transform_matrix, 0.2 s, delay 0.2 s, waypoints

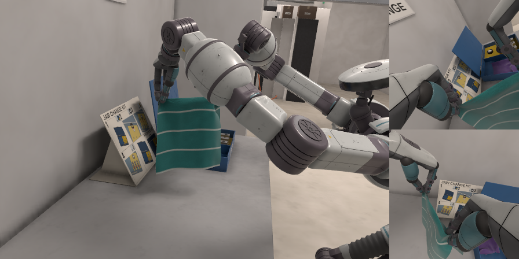R 710 145 373, 1 28 -96, 93 -36 -10, 0, tips 22 45 154, 34 63 155, 9 63 155. L 872 250 374, 11 -6 -99, -56 82 -11, 0, tips 21 -47 154, 34 -61 154, 9 -62 155. Base. Camera 579 1383 598, 15 -95 -27, -98 -17 8
right matrix: 0.373 0.928 0.005 0.710 0.891 -0.360 0.277 0.145 0.259 -0.099 -0.961 0.373; gripper: 0.000; thumb: 0.022 0.045 0.154; index: 0.034 0.063 0.155; middle: 0.009 0.063 0.155
left matrix: -0.820 -0.561 0.111 0.872 -0.570 0.820 -0.061 0.250 -0.057 -0.114 -0.992 0.374; gripper: 0.000; thumb: 0.021 -0.047 0.154; index: 0.034 -0.061 0.154; middle: 0.009 -0.062 0.155
base: 0.000 0.000 0.000

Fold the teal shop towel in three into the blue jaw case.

right matrix: 0.521 0.853 0.026 0.701 0.789 -0.493 0.366 0.083 0.325 -0.170 -0.930 0.373; thumb: 0.023 0.062 0.149; index: 0.031 0.053 0.151; middle: 0.008 0.056 0.151
left matrix: -0.934 -0.339 0.115 0.881 -0.350 0.932 -0.092 0.140 -0.076 -0.127 -0.989 0.374; thumb: 0.023 -0.066 0.148; index: 0.032 -0.054 0.152; middle: 0.008 -0.055 0.152
base: -0.001 0.000 0.000
